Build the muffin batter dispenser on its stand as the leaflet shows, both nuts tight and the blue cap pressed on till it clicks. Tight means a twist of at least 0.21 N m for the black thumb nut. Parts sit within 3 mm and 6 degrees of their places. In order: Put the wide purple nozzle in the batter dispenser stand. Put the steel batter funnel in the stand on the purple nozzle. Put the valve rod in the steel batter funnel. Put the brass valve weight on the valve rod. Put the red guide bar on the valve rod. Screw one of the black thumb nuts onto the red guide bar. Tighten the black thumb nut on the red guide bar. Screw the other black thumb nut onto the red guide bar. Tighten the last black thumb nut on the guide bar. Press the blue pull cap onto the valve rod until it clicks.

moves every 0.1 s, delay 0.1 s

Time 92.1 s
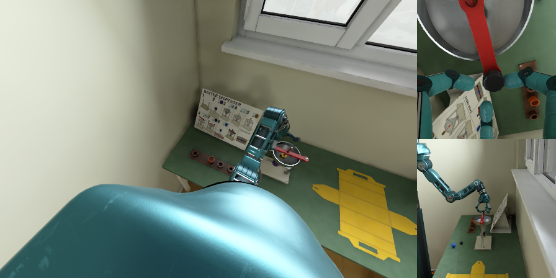C558 R577658346500600500405500468039t500473637i525515637m477513636e531630289

R498502482i497498499
R515500482i499500500
R511500477i501501501
R501501470t500502499
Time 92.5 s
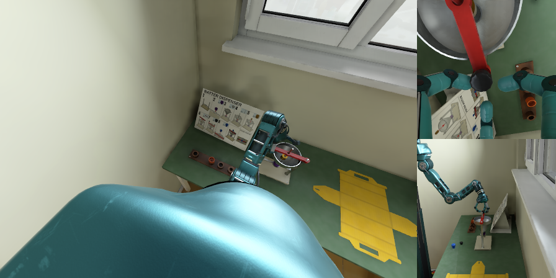C558 R578659338501600500405501467040t500468638i523513636m477513636e530633283

R507501474
R518501486t500507497
R516499508
R507501522t500500499
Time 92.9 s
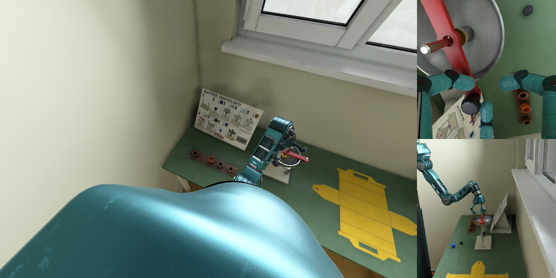C558 R583659334499600499405499468037t500474636i524514637m477513636e533633283

R515501522t500499501
R526501515t500499501
R518502518
R501501522m506496498
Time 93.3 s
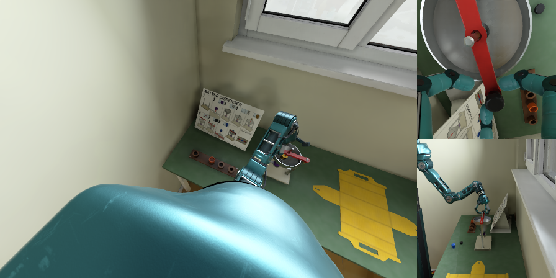C558 R589659340500600499405500468041t500473637i524514637m473516638e536630285

R485499510
R477498496m501500500
R474499503
R475500516i498499499
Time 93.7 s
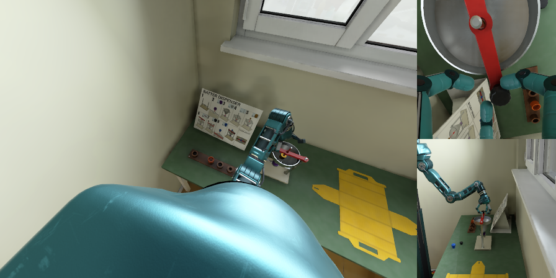C558 R581659344500600500405500468041t500473637i528516639m477513637e532629289

R476500507i494497498
R480501490i492495497
R498502481i497498498
R515500481
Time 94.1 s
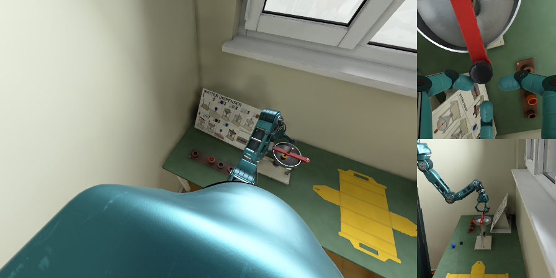C558 R575659342500600500405500468037t500473637i523513637m477513637e529631286

R511499477i501501500
R500501471
R507501475t500505498
R518501486t500508497
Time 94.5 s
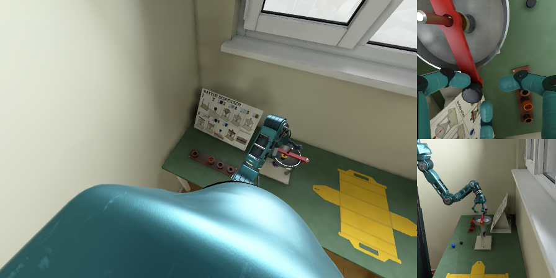C558 R577659335500600500405500468040t500468638i523513636m477513637e528634282

R516499507t500503499
R507501522
R515500522t500499500
R526501515
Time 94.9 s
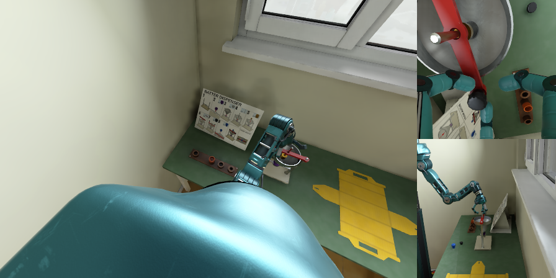C558 R584659338500600500406500467039t500474636i524514636m474515638e534632284

R518502518m504498498
R501501523m506497497
R485499511
R477499495m501500500
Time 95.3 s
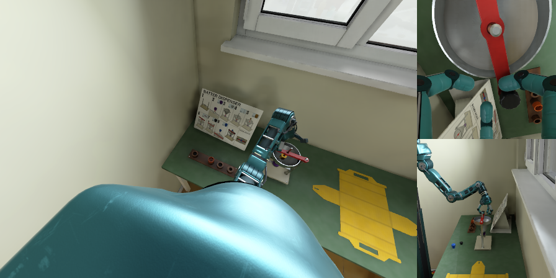C558 R586660345499600499405499468038t500473636i524514636m476514636e535627289

R473500502
R475500516
R480501514i495497499
R487501500i492496497
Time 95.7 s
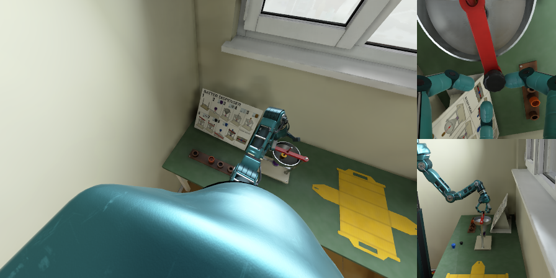C558 R578659347500600500405500468040t500473636i526515637m477513636e532629290

R500502484i496498498
R512500476i499500500
R514499483
R511499494
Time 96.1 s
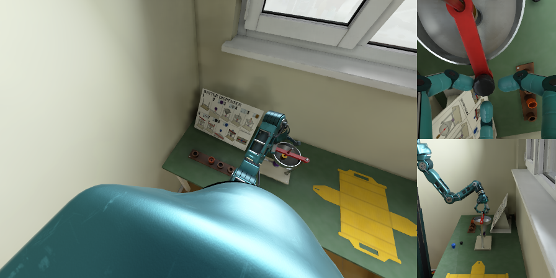C558 R579660340500600500405500468038t500472636i523513636m477513636e530632285

R505500502
hold
hold
hold
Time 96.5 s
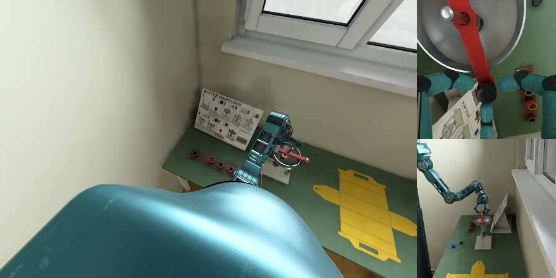C558 R581660340500600500405500468037t500473636i523513636m477513636e532631285

hold
hold
R500500499
R500500499
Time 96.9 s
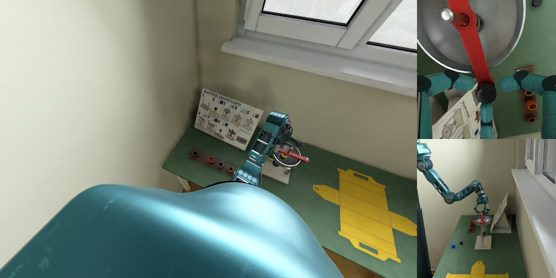C558 R581660341500600500405500468037t500473636i523513636m477513636e532631286

hold
hold
R496500498
R491500495
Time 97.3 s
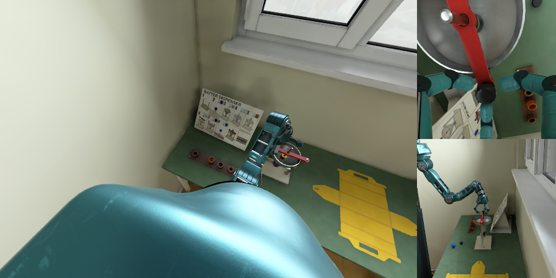C558 R581660340500600500405500468037t500473636i523513637m477513636e532631285

R487500488
R487500481
R496501481
R506501490t500507498
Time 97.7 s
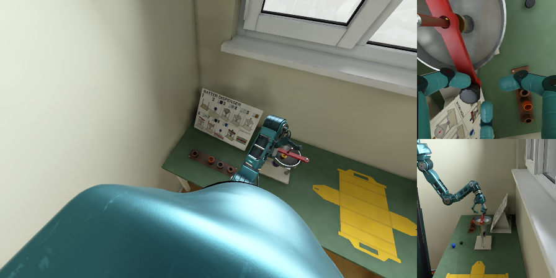C558 R577659334500600500405500468041t500468638i523513637m477513636e528634281

R514500507t500505499
R517500521t500501500
R521501524t500499500
R522500521
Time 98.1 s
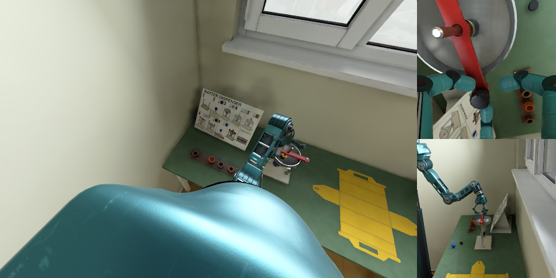C558 R583660339500600500405499468038t500474636i523513637m475514637e533632284

R505500512
R482499505
R469499504
R468500507
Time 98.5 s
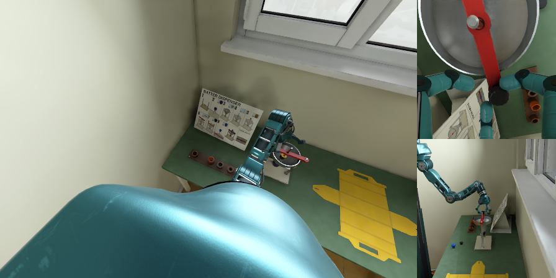C558 R582660343500600499405500468039t500473636i526515637m476514637e533629288

R483501497
R502501482
R511501472
R512501468
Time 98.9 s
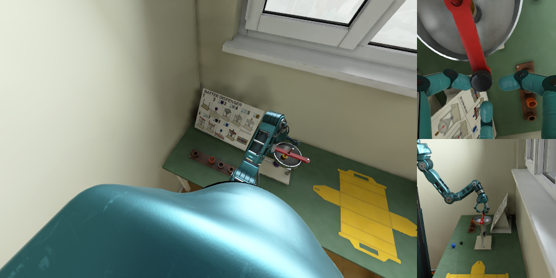C558 R579659340501600501406501467040t500470637i524514637m477514636e531632284

R512501484t500504499
R514498508
R518499522
R521500527
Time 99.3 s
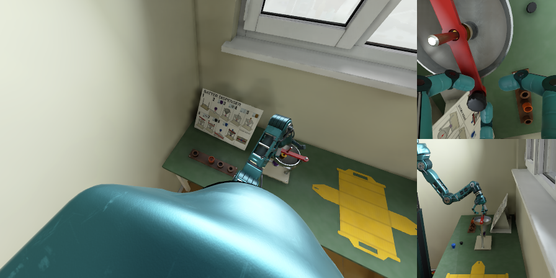C558 R583660338499600500406499467040t500473636i524514637m474515637e533632285

R508502519
R487502509
R472499504
R466498504
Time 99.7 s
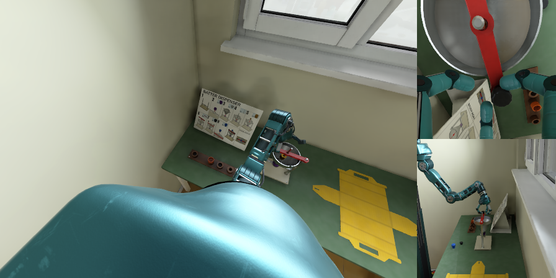C558 R582660342500600499405500468040t500473636i526515638m476514637e532629287

R478498497
R498500487500499500500
R513502488499493501500
R519502492499487501500
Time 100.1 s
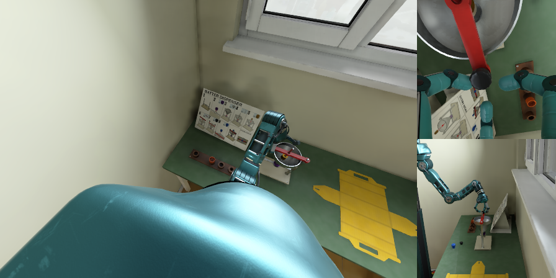C558 R580659340500600500407500463038t500472637i524514637m476514637e532632283

R513499494500490500500
hold
hold
R497501503500500500500
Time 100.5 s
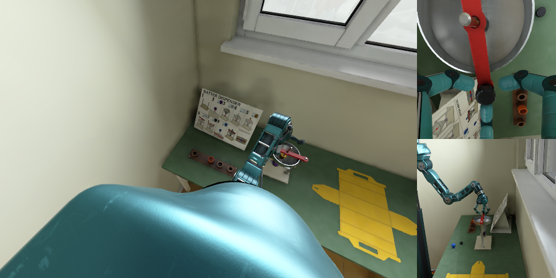C558 R581659341500600500411500455038t500473636i524514637m477514636e532632285

hold
hold
hold
hold
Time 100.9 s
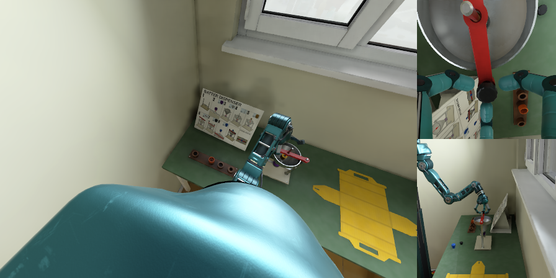C558 R581660340500600500411500455038t500473636i524514637m477514636e532632283

Rt500504500i495497500m504497500
hold
Rt500504500m504497500
Rt500503500i495497500m504497500
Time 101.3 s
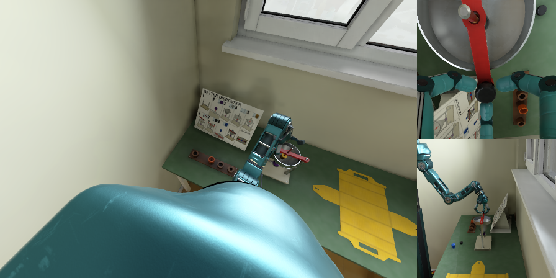C558 R582660340500600500411500455029t500477636i519511637m480511637e533632284

Rt500503500i495497500m504497500
Rt500503500i499500500m504497500
Rt500499500i499499499m501499499
Rt500504497i493496495m507496495
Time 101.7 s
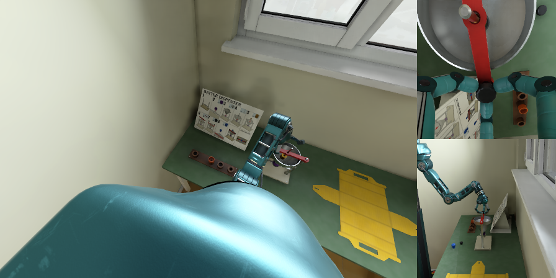C558 R581659340500600500411500455025t500479637i518510638m482510638e532632284

Rt500508494i487493491m512493491
Ri487492491
R500499500500505500500m512493492
R500499500500515500500t500507496
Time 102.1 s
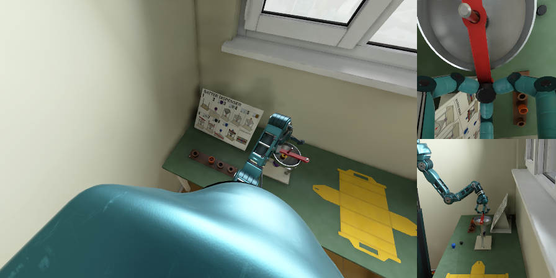C558 R581660340500600500410500456022t500480635i516509636m484510636e532632284

R500499500500522500500
R500499500500524500500t500509495i486492490m514492490
R500499500500525500500t500510494i484491489m515491489
R500499500500525500500i484491488m516491488
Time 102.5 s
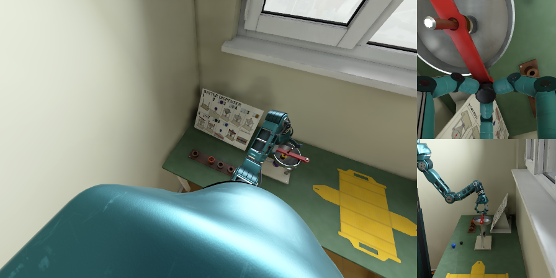C558 R581660340500600500401500485021t500480635i516509636m484509636e532630286

R500499500500525500500
R501499500500525500500
R501499500500525500500
R501499500500525500500
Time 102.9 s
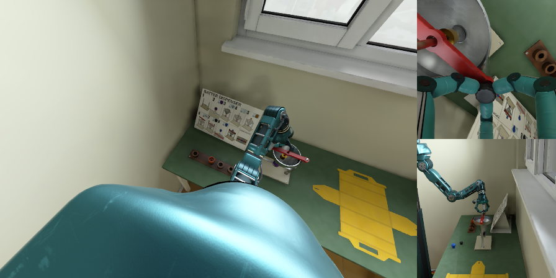C558 R581660340500600500402500521021t500480635i516509636m484509636e533627291

R501499500500525500500
R501499499500525500500
R501499499499520500500
hold
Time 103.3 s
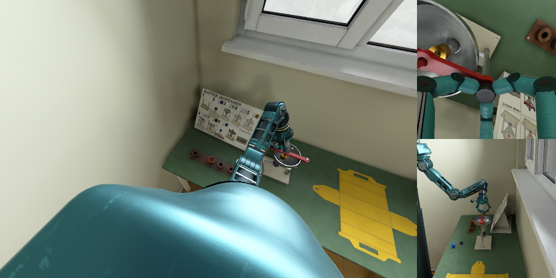C558 R581660340500600500415500553021t500480635i516509636m484509636e535624295

R501499499500504501500
hold
hold
Rt500506497i492495495m508495495
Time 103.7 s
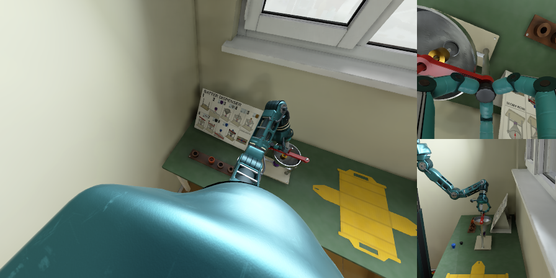C558 R581660340500600500418500557021t500480636i516509636m484509636e535622296

R501498499t500499500i499500500m501500500
Ri501500500m499500500
R501498499t500498500m499501500
Rt500498499i501501499m499501499
R500498499t500497500i502501499m499501499
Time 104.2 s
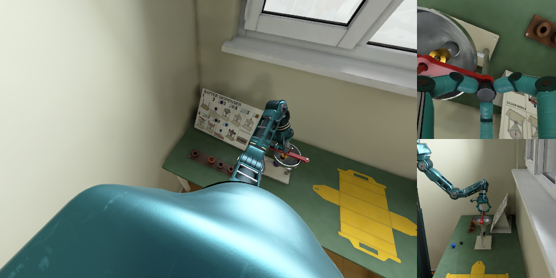C558 R581659340500600500418500558025t500478636i518510637m482510637e536622296

R500496500t500493500i508504499m493504499
R500493500500499500500t500495501m492505500
R500489497500497500500i505503500m494503500
R501486494500495500500
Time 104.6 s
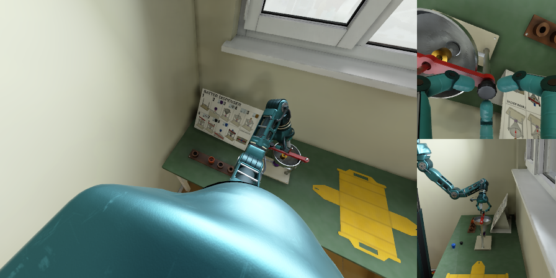C558 R581657340500600500418500557039t500472636i524514636m476514636e536622297

R504487486500490500500
R506490477500486500500
R507494465500484500500
R506497456500484500500
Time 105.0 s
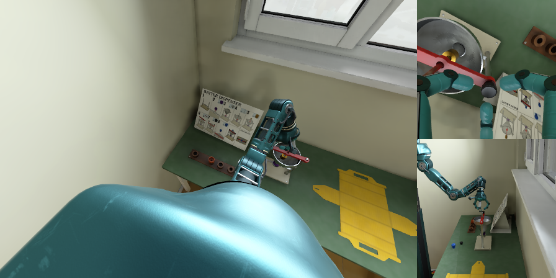C558 R583652334500600500411500546041t500472637i525514636m475515636e536624293

R502504451500488500500
R498511450500494500500
R494521454499500500500
R492530460499504500500
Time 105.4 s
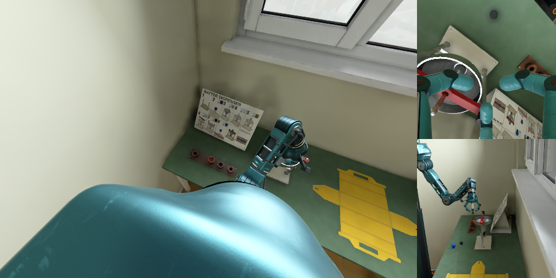C558 R584653315500600501405500530041t500472637i525514636m475515636e533634279

R492540468499505500500
R495545475
R499548480500499500500
R503549482500496500500
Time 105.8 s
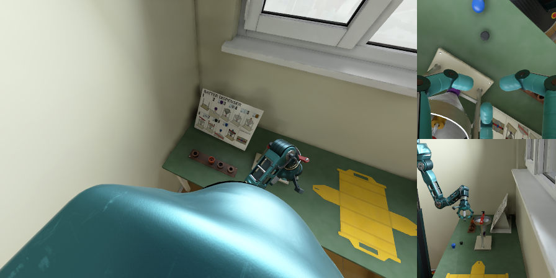C558 R581669300500600500406500535041t500472637i525514636m475515636e524642264

R506549481500495500500
R508547480500496499500
R506542481
R504535484
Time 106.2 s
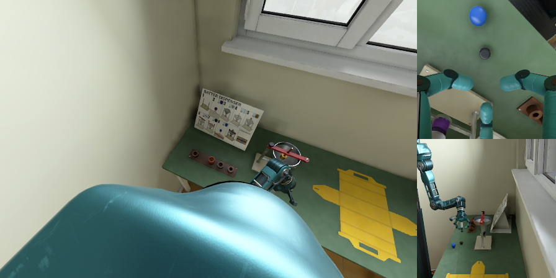C558 R583690292499600500404499529041t500472637i525514636m475515636e517645255

R502525490
R501516495500501500500
R500508498
hold
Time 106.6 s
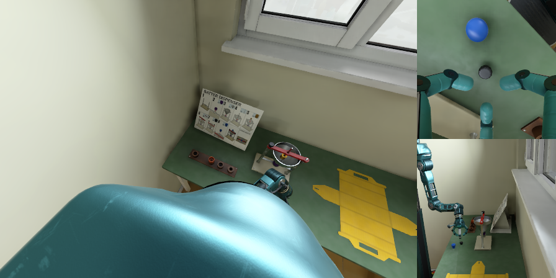C558 R584701287499600500404499529041t500472637i525514636m475515636e515645252

hold
hold
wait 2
R501500501
hold
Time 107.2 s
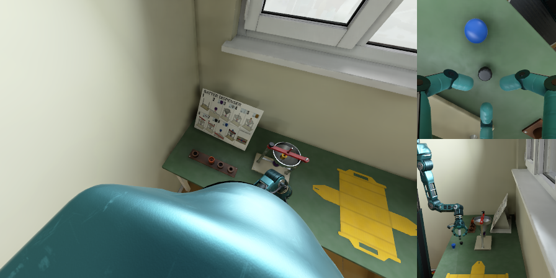C558 R584702287500600500404500530041t500472637i525514636m475515636e515645252

hold
hold
R500504501
R500509501
R500517502
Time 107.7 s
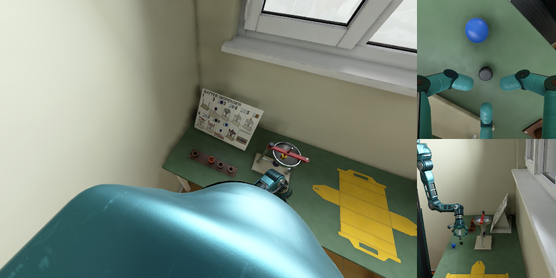C558 R584703287499600500404500529041t500472637i525514636m475515636e516645253

R501524502
R501525501
R500522500
R500516500
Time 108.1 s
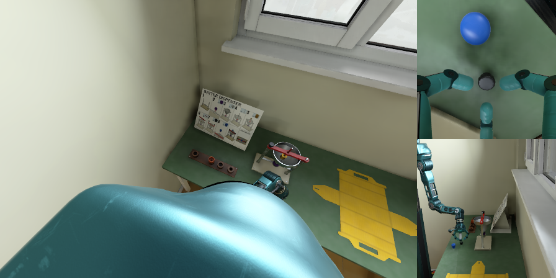C558 R585712288499600500404499529041t500472637i525514636m475515636e516645253

R500510500
R500505499
hold
hold
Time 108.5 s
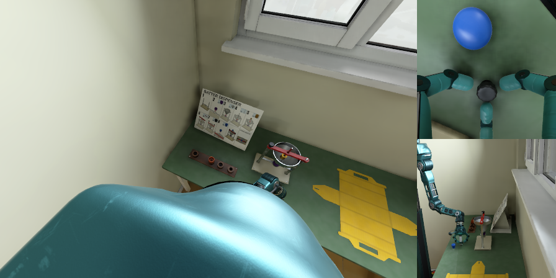C558 R585717288499600500404500529041t500472637i525514636m475515636e517645254

hold
Rt500506500i496498501m504498501
hold
Ri496498500m504498500
Rt500503500i495497500m505497500
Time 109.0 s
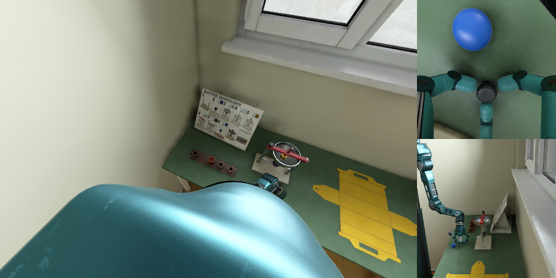C558 R585717288500600500404500530033t500477637i522513637m477513637e517645254

Rt500502500m505497500
Rt500502500i496497500
Rt500503500i495497500m505497500
Rt500504500i499500500m501500500
Rt500500499i498499498m503498498
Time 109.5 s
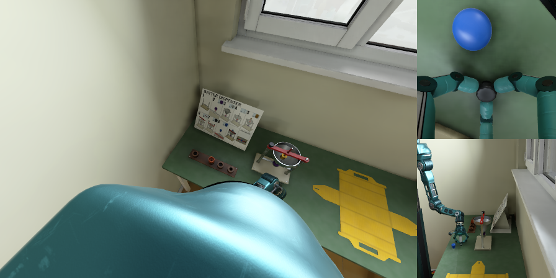C558 R585717288500600500404500530024t500480637i517510638m482510638e517645254

Rt500503497i494496495m507496495
Rt500505495i489494492m511494492
Rt500507496
R500497500
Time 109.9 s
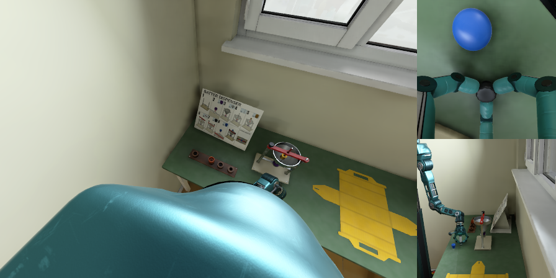C558 R585717288500600500404500530022t500480635i516509636m484510636e517645254

R500492500t500506497
R501483501500498500500
R503473501500496500500
R507463502500493500500
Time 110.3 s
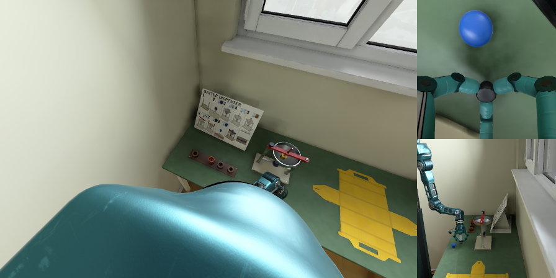C558 R585711288500600500404500528022t500481636i516509636m484509636e516645253

R512455503500490500500
R517450505500487500500
R520450506500485500500
R521449507500485500500
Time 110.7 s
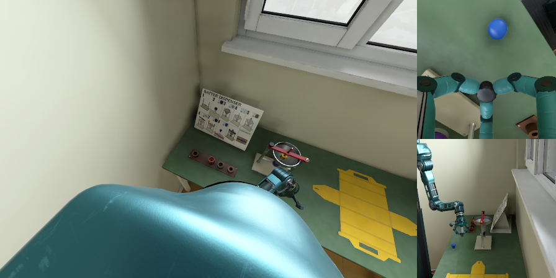C558 R591692290500600500401500512022t500481636i516509636m484509636e519645254

R521450508500486500500
R522451510500487500500
R524454514500487501500
R526458520500489501500
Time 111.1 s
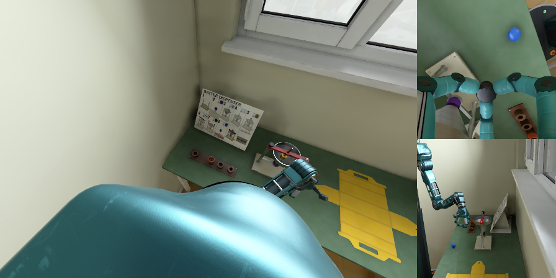C558 R600671294500600500400500491022t500481636i516509635m484509636e529642260

R527463527500491500500
R528469534500492500500
R528475538500493500500
R526480539500494500500
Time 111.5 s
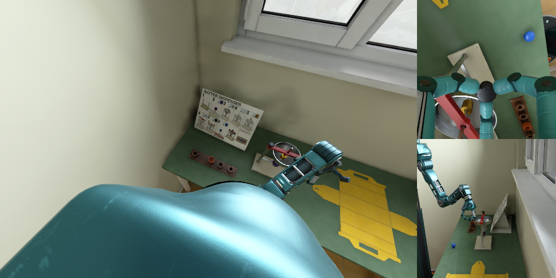C558 R612656306500600500402500478022t500481636i516509635m484509636e544633270

R523485536500496500500
R518489528501498499500
R512494518501499499500
R506497509
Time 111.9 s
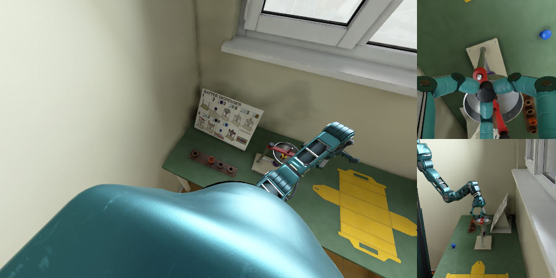C558 R621650319499600500404499473022t500481636i516509635m484509636e555621279

R503498503
hold
hold
hold
R500505500500499500500
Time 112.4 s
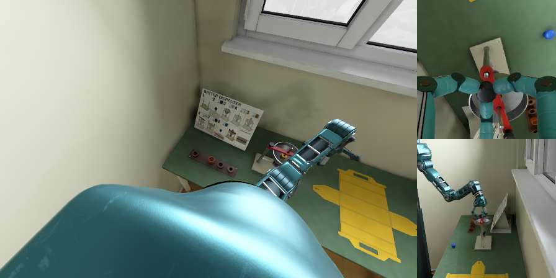C558 R622650321500600500404500473022t500481636i516509635m484509636e556619281

R500510500
R500514500
R500515500
R500513500
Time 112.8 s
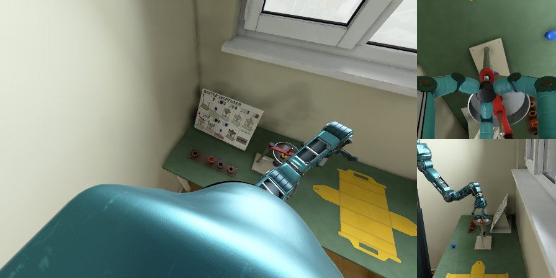C558 R622653321500600500404500472022t500481636i516509635m484509636e555620280

R500509500
R500507500
R500506500500502499500
R500503500500512499500
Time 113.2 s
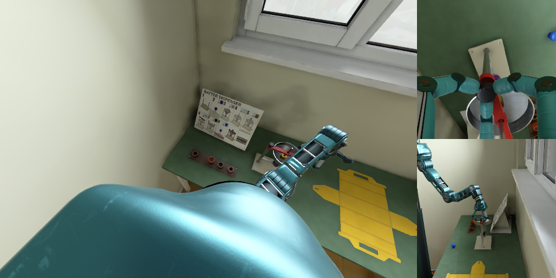C558 R622658321500600500404500472021t500481635i516509635m483510636e554622280

R500503500500522500500
R500503500500528501500
R500502500500527501500
R500502500500517500500
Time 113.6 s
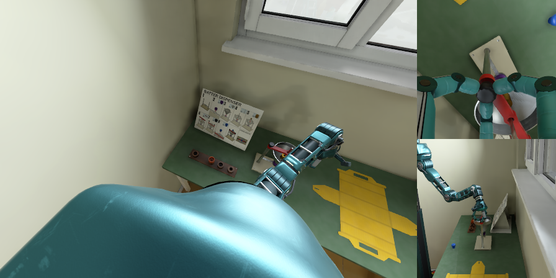C558 R622658321500600500400500498021t500481635i516509635m484509635e554620282

R500502500499507500500
hold
hold
R500501500500501501500t500504497i493496496m507496496
